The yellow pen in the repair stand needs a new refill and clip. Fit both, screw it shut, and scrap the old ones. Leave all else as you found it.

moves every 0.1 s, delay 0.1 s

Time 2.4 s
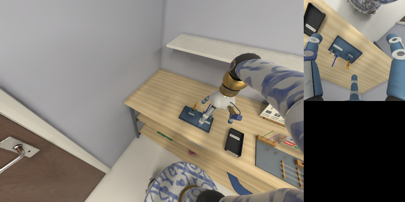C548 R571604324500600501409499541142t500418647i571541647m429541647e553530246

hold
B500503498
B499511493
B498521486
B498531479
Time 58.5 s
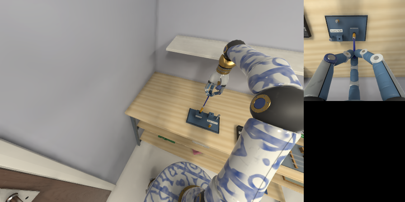C548 R587610366500600500442500581001t500491647i508504647m492504647e571546287

hold
R500509499
R500520499
R500529499
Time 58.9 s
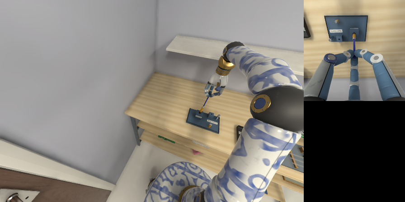C548 R587614366500600500442500581001t500491647i508504647m492504647e571546287

R500534499
R500534498
R501529499
R501522499
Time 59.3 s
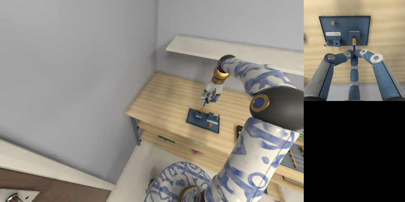C548 R587629366500600500442500581001t500491647i508504647m492504647e572547288

R500517499
R500514499
R500510500
R500505500
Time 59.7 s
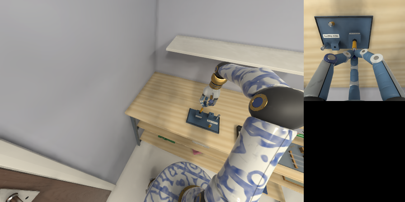C548 R587634366500600500442500581001t500491647i508504647m492504647e573548289

hold
hold
R500500500
Rt500501500i499500500m501500500
R500499500t500501500m501500500
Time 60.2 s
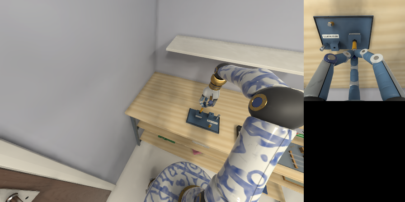C548 R587635366500600500442500581002t500491647i508504647m492504647e573548289

Rt500499500i501500500m500500499
Ri500500499m500500499
Rt500498499i501501499m499501499
R500499500t500497500i502501500m498501500
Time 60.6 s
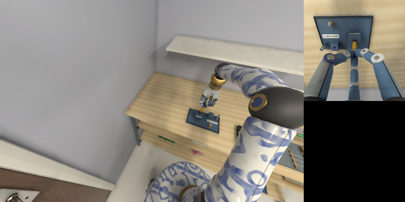C548 R587634366500600500442500581005t500490647i510505647m491505647e573548289

R500497500t500494500i505503500m495503500
R500493500t500490500i509505500m491505500
R500490500t500487500i512507500m488507500
R501486500i509506500
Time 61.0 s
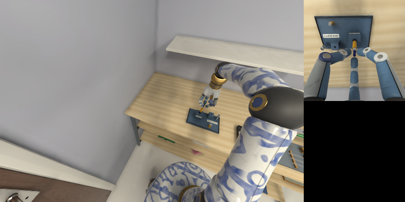C548 R587632366500600500442500581024t500479647i517509647m483510647e573548289

R505484499
R514488497
R525495495
R537501493
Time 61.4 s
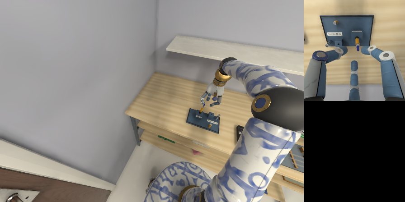C548 R593627365500600500442500581036t500474647i522513647m477513647e574547288

R544505492
R547511491e523511500
R545517492
R535525493
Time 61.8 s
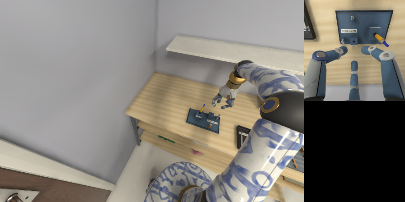C548 R611631362500600500442500581036t500474647i523513647m477513647e583551288

R523530495
R512529497
R507524498
R502519499
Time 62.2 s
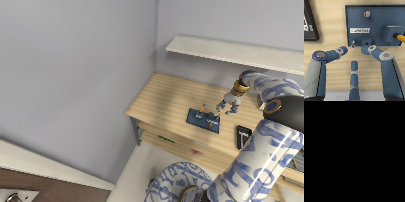C548 R618643360500600500442500581036t500474647i523513647m477513647e587555289

R500514500
R499508500
R500503500
hold
